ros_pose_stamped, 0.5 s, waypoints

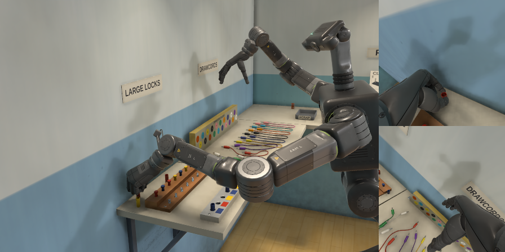R 480 -293 325, 0 0 -100, 100 0 0, 96, tips 15 -12 123, 21 106 124, 4 106 125, -13 107 122, -28 104 102. L 725 277 39, 26 -33 -91, -79 -61 0, 3, tips 15 -33 125, 16 -58 126, 7 -43 74, -10 -40 66, -21 -39 59. Base. Camera 224 1294 583, 28 -92 -28, -96 -28 -4
right_pose: {position: {x: 0.4798, y: -0.2933, z: 0.3245}, orientation: {x: 0.707, y: 0.707, z: 0.001, w: 0.000}}
right_gripper: {position: 0.0960}
right_thumb: {thumb_x: 0.0149, thumb_y: -0.0121, thumb_z: 0.1231}
right_index: {index_x: 0.0211, index_y: 0.1057, index_z: 0.1242}
right_middle: {middle_x: 0.0040, middle_y: 0.1063, middle_z: 0.1253}
right_ring: {ring_x: -0.0125, ring_y: 0.1067, ring_z: 0.1216}
right_little: {little_x: -0.0282, little_y: 0.1044, little_z: 0.1022}
left_pose: {position: {x: 0.7250, y: 0.2766, z: 0.0385}, orientation: {x: 0.876, y: -0.431, z: 0.193, w: 0.094}}
left_gripper: {position: 0.0025}
left_thumb: {thumb_x: 0.0151, thumb_y: -0.0330, thumb_z: 0.1248}
left_index: {index_x: 0.0161, index_y: -0.0579, index_z: 0.1264}
left_middle: {middle_x: 0.0065, middle_y: -0.0432, middle_z: 0.0740}
left_ring: {ring_x: -0.0098, ring_y: -0.0401, ring_z: 0.0662}
left_little: {little_x: -0.0215, little_y: -0.0390, little_z: 0.0593}
base: {forward: 0.0000, left: 0.0000, turn_left: 0.000}

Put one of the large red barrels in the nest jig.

right_pose: {position: {x: 0.4796, y: -0.2933, z: 0.3246}, orientation: {x: 0.707, y: 0.707, z: 0.000, w: 0.001}}
right_thumb: {thumb_x: 0.0149, thumb_y: -0.0120, thumb_z: 0.1231}
left_pose: {position: {x: 0.6618, y: 0.2772, z: 0.0829}, orientation: {x: 0.834, y: -0.508, z: 0.183, w: 0.110}}
left_gripper: {position: 0.0004}
left_thumb: {thumb_x: 0.0161, thumb_y: -0.0448, thumb_z: 0.1204}
left_index: {index_x: 0.0181, index_y: -0.0473, index_z: 0.1215}
left_middle: {middle_x: 0.0066, middle_y: -0.0433, middle_z: 0.0687}
left_ring: {ring_x: -0.0097, ring_y: -0.0400, ring_z: 0.0608}
left_little: {little_x: -0.0200, little_y: -0.0400, little_z: 0.0540}
base: {forward: -0.0001, left: 0.0000, turn_left: 0.000}
